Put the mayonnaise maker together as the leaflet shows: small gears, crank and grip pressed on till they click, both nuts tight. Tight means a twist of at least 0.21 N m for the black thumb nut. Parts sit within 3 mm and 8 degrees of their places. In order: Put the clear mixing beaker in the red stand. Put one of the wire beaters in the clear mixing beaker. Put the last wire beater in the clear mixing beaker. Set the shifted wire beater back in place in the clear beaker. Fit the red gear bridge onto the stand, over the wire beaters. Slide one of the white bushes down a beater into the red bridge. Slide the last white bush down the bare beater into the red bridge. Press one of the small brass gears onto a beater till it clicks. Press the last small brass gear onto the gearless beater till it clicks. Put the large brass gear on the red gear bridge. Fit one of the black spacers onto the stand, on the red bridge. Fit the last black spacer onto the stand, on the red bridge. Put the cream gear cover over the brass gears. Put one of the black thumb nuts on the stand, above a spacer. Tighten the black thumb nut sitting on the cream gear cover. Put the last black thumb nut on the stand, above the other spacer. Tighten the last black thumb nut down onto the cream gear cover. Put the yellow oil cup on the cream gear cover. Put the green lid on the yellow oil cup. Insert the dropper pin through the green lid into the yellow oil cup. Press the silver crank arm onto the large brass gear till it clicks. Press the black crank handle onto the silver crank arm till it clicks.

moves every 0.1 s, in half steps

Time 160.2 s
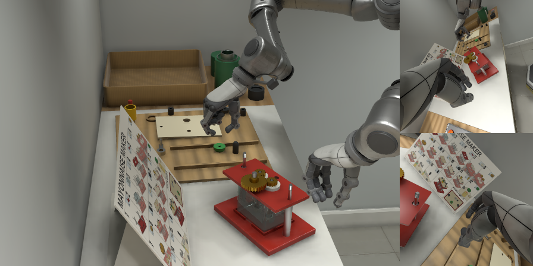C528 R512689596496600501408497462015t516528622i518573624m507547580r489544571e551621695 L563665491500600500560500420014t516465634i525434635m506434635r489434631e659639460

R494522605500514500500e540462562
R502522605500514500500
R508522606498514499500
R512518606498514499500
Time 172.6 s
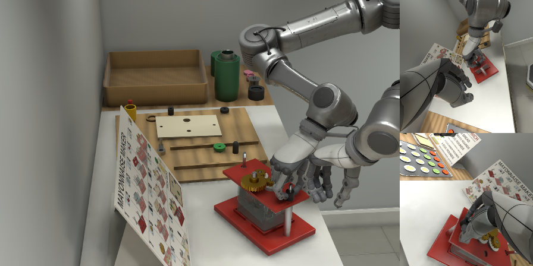C528 R550695533496600500418497443005t517536622i519566623m507548568r489546561e539642631 L563665491500600500560500420014t516465634i525434635m506434635r489434631e659638460

Ri501492497r500501499
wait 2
Rt501505499i501496499
Rt500499500i501500500r500499501
Ri500501500
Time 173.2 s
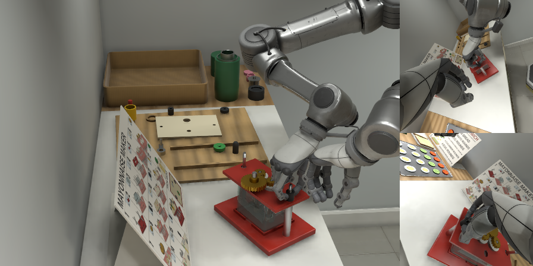C528 R550695533496600500418497443007t517534622i519567624m507548568r489546560e539642631 L563665491500600500560500420014t516465634i525434635m506434635r489434631e659638460

Rt500499500
Ri500501500
Rt500499500i500501500
Rt499495500i499505500m500500501
Rt499493500i499506500m500499506r500499505
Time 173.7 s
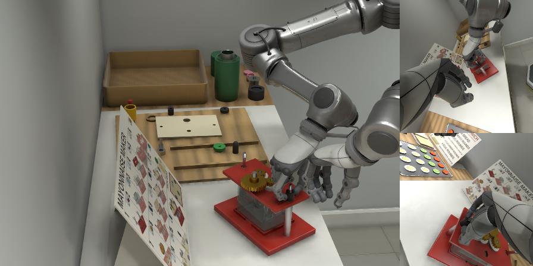C528 R550695533496600500418497443012t516531622i518571624m507548568r489546561e539642631 L563665491500600500560500420014t516465634i525434635m506434635r489434631e659638460

Rt499495500i499504500r500497507
Rm500500507r500498507
R501486503m500500506r500499505
R501462503m500500503r500500504
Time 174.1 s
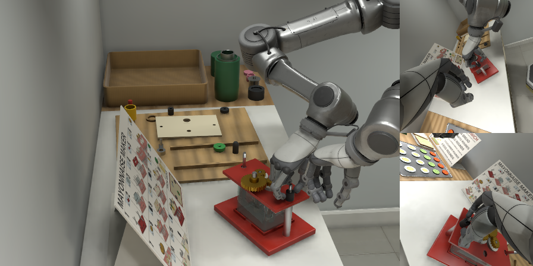C528 R550693533497600500418497443016t516527622i518573624m507547577r489543569e539641631 L563666491500600500560500420014t516465634i525434635m506434635r489434631e659638460

R497450523500502500500m500500504e489466517
R487458563501506498500e486464552
R478474594500508500500
R474494610500508500500
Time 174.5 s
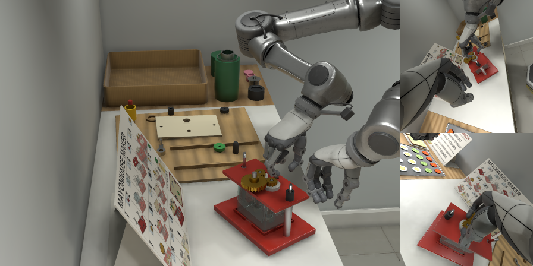C528 R547686544496600499416497446017t516527622i518573624m507547580r489543571e537635642 L563666490500600500560500420014t516465634i525434635m506434635r489434631e659639460

R472508614501508498500
R472516614501508498500e512486615
R473516612500508500500e519480614
R476516611500508500500e527478609
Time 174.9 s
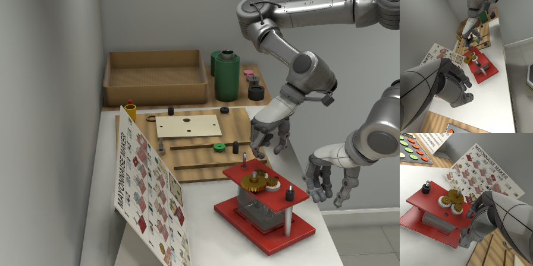C528 R540689570497600499413497451017t516527622i518573624m507547580r489543571e540632667 L563665491500600500560500420014t516465634i525434635m506434635r489434631e659638460

R474516610501510498500e532474607
R471516611501510498500e538466604
R469516610500508500500
R466516608500508500500
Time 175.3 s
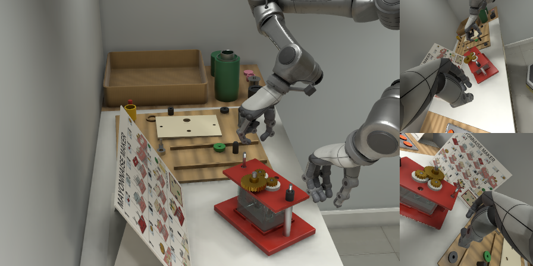C528 R534693594497600499410497457017t516527622i518573624m507547580r489543571e548625690 L563665491500600500560500420014t516465634i525434635m506434635r489434631e659638460

R462514607501508498500
R460514606500510500500
R459516605500510500500
R454514605500508500500
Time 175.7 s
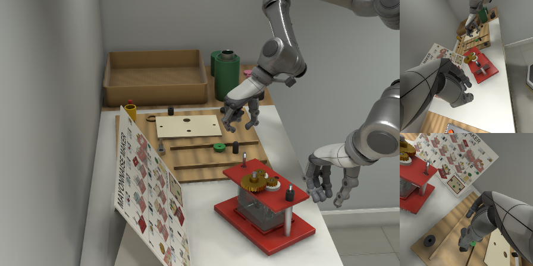C528 R525696616498600499407498463017t516527622i518573624m507547580r489543571e560615707 L563665491500600500560500420014t516465634i525434635m506434635r489434631e659638460

R451514603500508500500
R450514600500510500500
R448514599500510500500
R444514597500508500500
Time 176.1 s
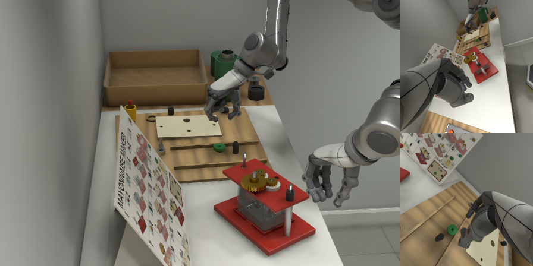C528 R515699635498600500405498468017t516527622i518573624m507547580r489543571e569604715 L563665491500600499560500420014t516465634i525434635m506434635r489434631e659638460

R443512596500508500500
R439512595500510500500
R437512594502510501500
R438512592501508503500
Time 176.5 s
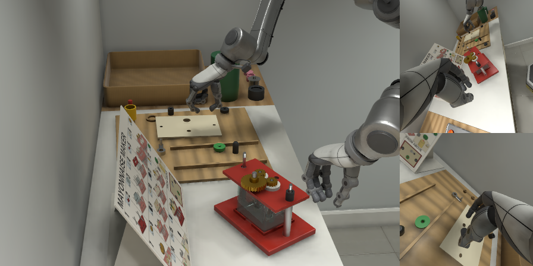C528 R501703655499600500403499474017t516527622i518573624m507547580r489543571e573600718 L563665491500600499560500420014t516465634i525434635m506434635r489434631e659638460

R436512593499508502500
R436512593500510500500e493508496
R437514591500510500500e489514494
R437514591501508503500e486522493
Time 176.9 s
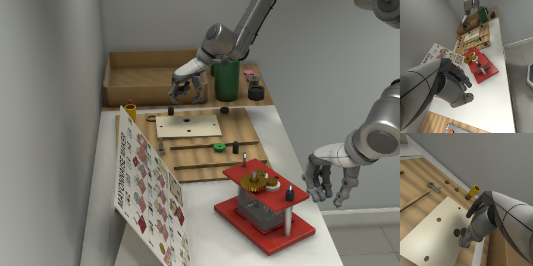C528 R485706678499600499402499481017t516527622i518574624m507547580r489543571e572601718 L563665491500600499560499420014t516465634i525434635m506434635r489434631e659638460

R443520587502508501500
R445526579502508501500
R458530559501506503500
R476532537501504503500
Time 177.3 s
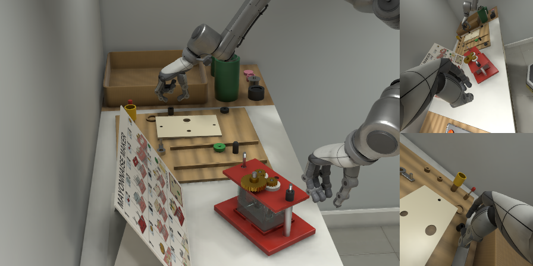C528 R475712693499600499401499485017t516527622i518574624m507547580r489543571e568607715 L563665491500600499560499420014t516465634i525434635m506434635r489434631e659639460

R492524516
R501510503
hold
R504498500
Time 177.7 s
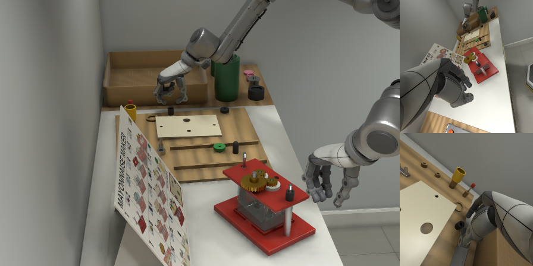C528 R474715694499600500401498486017t516527622i518574624m507547580r489543571e568611715 L563665491500600499560499420014t516465634i525434635m506434635r489434631e659639460

R503498499
R502508496
R501522494500500504500t500503500i500497499m500500499r500500499
R501532494t500501500i500499500m499500500r500500501
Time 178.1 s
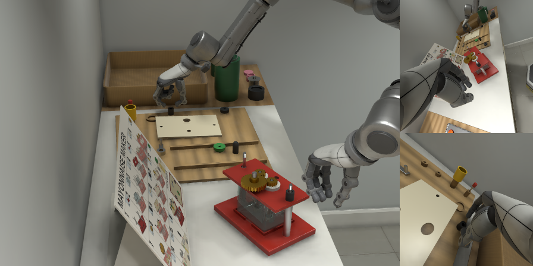C528 R473718693497600500401497486015t516529622i518572623m507547580r489543571e568614715 L563666491500600499560499420014t516465634i525434635m506434635r489434631e659639460

R504532500t500501500i500498500m499500500r500500501
R503522499t500505499i501495499m500500499r500500499
R503508499t500501500i500499500m501500500r500500499
Ri500501500
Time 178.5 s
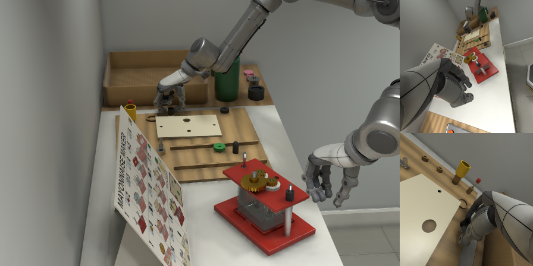C528 R473723693497600500401497486011t517531622i518570623m507547579r489543571e568619715 L563665491500600499560499420014t516465634i525434635m506434635r489434631e659639460

Rm500500501r500500501
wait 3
R506498497
hold
R505496498
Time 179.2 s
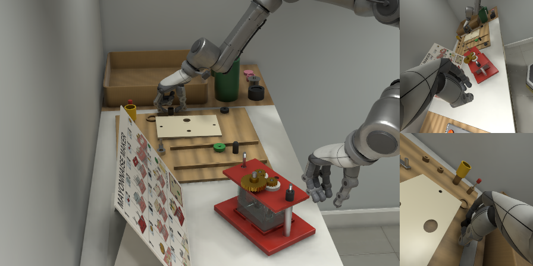C528 R473723693497600500401497486013t516530622i518572623m507547580r489543572e568620716 L563665491500600499560499420014t516465634i525434635m506434635r489434631e659639460

hold
hold
Rt500501500i500499500
Rt501504500i500496500
hold
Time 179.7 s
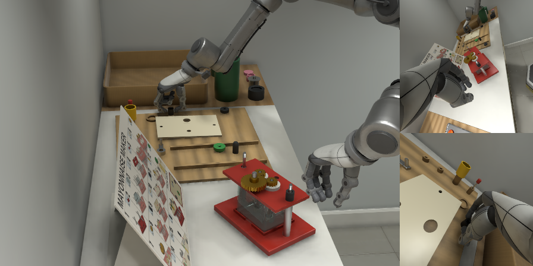C528 R473722693497600500401497486010t517532622i518570623m507547580r489543572e568619716 L563665491500600499560499420014t516465634i525434635m506434635r489434631e659639460

Rt500504500i500495500
Rt501504500i501495500
Rt501504500
Rt500502500i500498499r500500499
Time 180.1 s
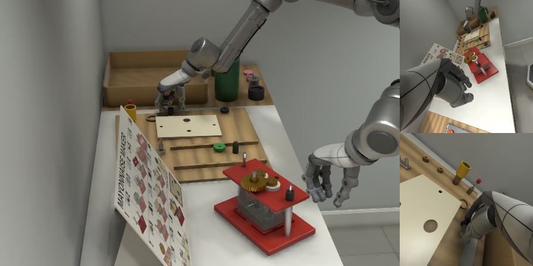C528 R473722693497600500401497486006t517535622i519567624m507547580r489543572e568619716 L563665491500600499560499420014t516465634i525434635m506434635r489434631e659639460

Rt500505498i500495497m500500498r500500497
Rt500509497i501491496m500500496
Rt501509497r500500497
Rt501509497i502491496m500500497r500500497
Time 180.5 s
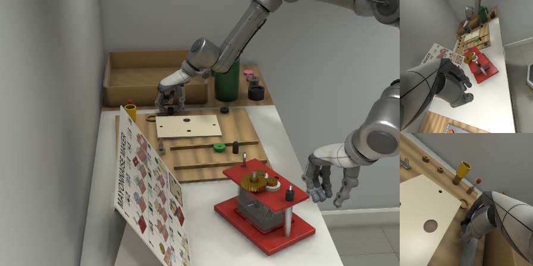C528 R473722693497600500401497486005t517536622i518566623m507547576r489543568e568619716 L563665491500600499560499420014t516465634i525434635m506434635r489434631e659639460

Rt501509497m500500497r500500497
Rt501509497m500500497r500500497
Rt501509498m500500497r500501497
Rt501509498m500500497r500501497
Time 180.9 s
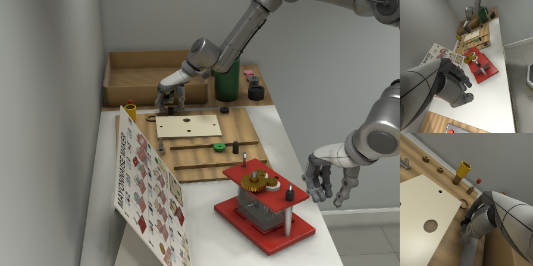C528 R474722693497600500401497486004t517536622i519566623m507547572r489544564e568619716 L563665491500600499560499420014t516465634i525434635m506434635r489434631e659639460

R504494500
R506476497t501509497m500500497r500501498
R509454487
R520442461500496500500
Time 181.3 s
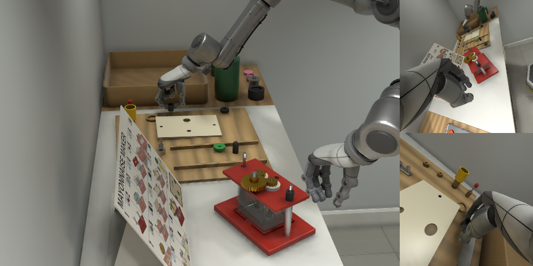C528 R474716691496600500401496485004t517536622i519566623m507547569r489545562e569615716 L563665491500600499560499420014t516465634i525434635m506434635r489434631e659639460

R533444432500492500500t501509497i501491497m500501498r500501499
R541452413500492500500
R543458405500490500500
R545466402500488500500
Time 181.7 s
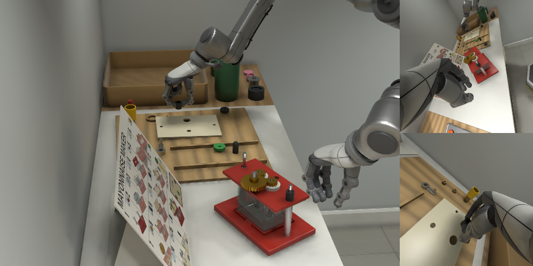C528 R481708675496600500402496480005t517536622i519566624m507548567r489546561e570606717 L563665491500600499560499420014t516465634i525434635m506434635r489434631e659639460

R546468400500488500500
R546468400499490497500
R546466400499490497500e485494485
R546468400500488500500e482500484
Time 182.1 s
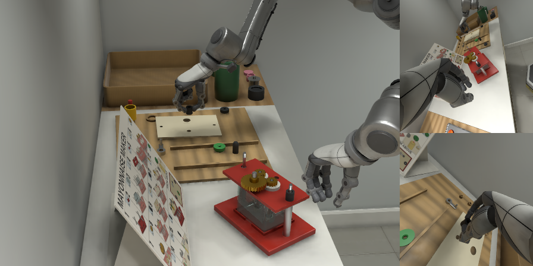C528 R491700651496600499404496471005t517536622i519566624m507548567r489546561e569604715 L563665491500600499560499420014t516465634i525434635m506434635r489434631e659639460

R544468399500488500500
R544470399498490499500
R546470400498490499500
R545468402500488500500
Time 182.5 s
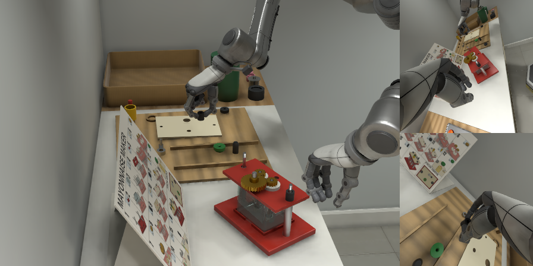C528 R500694630496600499407496464005t517536622i519566624m507548567r489546561e565606712 L563665491500600499560499420014t516465634i525434635m506434635r489434631e659638460

R544468399500488500500
R544468399500490500500
R544468399501490498500e456524450
R543468401501488498500
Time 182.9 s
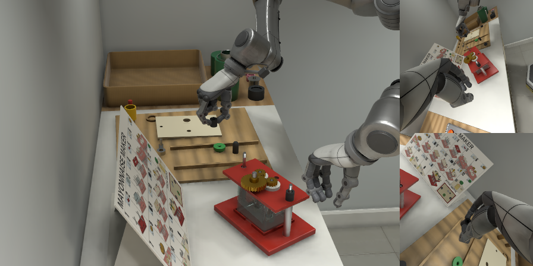C528 R509688608497600499410497457005t517536622i519566624m507548567r489546561e557611704 L563666491500600499560499420014t516465634i525434635m506434635r489434631e659639460

R544466399500488500500
R545468402500490500500
R546468400500490500500
R546470400500490500500e453522417
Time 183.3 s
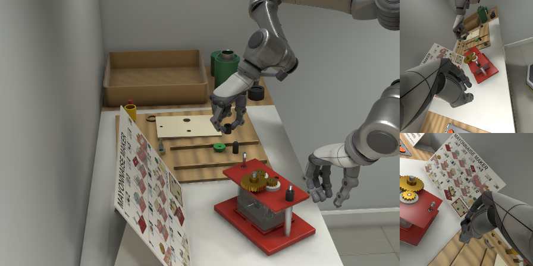C528 R517682587497600499414497450005t517536622i519566624m507548567r489546561e548617692 L563665491500600499560499420014t516465634i525434635m506434635r489434631e659639460

R545474402500488500500e457518414
R541484409500490500500e463522415
R535496421500492500500
R523510447497494501500
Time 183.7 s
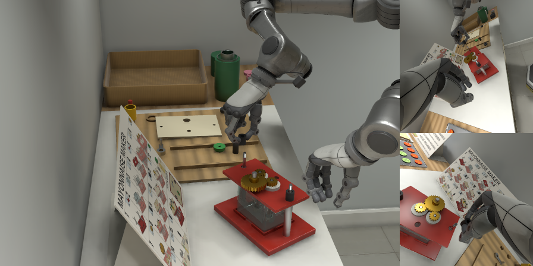C528 R525679569497600499417497444005t517536622i519566624m507548567r489546561e541621675 L563665491500600499560499420014t516465634i525434635m506434635r489434631e659638460

R514524473
R508518493
R504506500
hold
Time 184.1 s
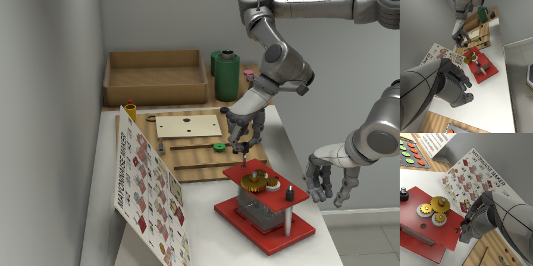C528 R526683567497600498418496444005t517536622i519566624m507548567r489546561e540625672 L563665491500600499560499420014t516465634i525434635m506434635r489434631e659638460

hold
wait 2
R501498503
hold
R501498503
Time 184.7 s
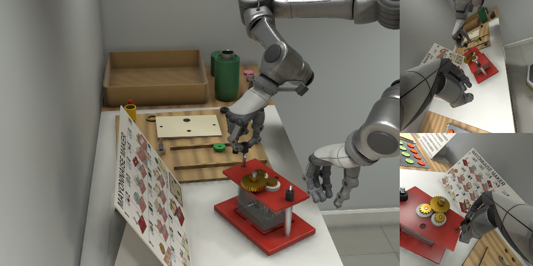C528 R526683567497600498418496444005t517536622i519566624m507548567r489546561e540625672 L563665491500600499560500420014t516465634i525434635m506434635r489434631e659638460

hold
R502498501502500501500
hold
R504500500
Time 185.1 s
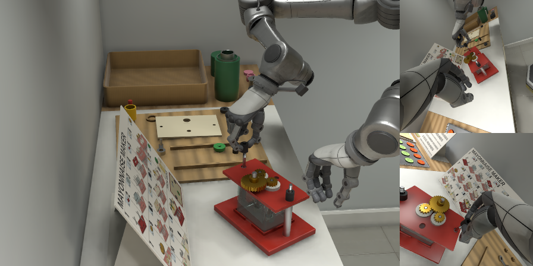C528 R526683567497600498418496444005t517536622i519566624m507548567r489546561e540625672 L563665491500600499560500420014t516465634i525434635m506434635r489434631e659638460

R505504503498500504500
R505508503
R504510502
R502510501
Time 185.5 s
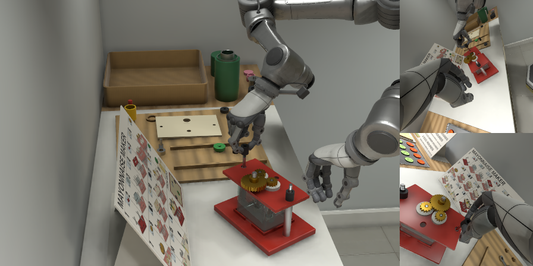C528 R526685567495600498418495444005t517536622i519566624m507548567r489546561e540626672 L563665491500600499560500420014t516465634i525434635m506434635r489434631e659638460

R502510501
R503508499
R503508499
R502510501
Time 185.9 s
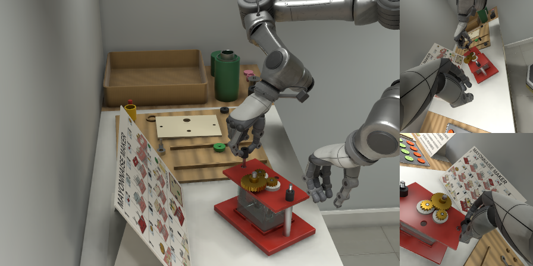C528 R526687567495600498418495444005t517536622i519566624m507548567r489546561e540628672 L563665491500600499560500420014t516465634i525434635m506434635r489434631e659638460

R502510501
R502510501
R502510501
R502510501
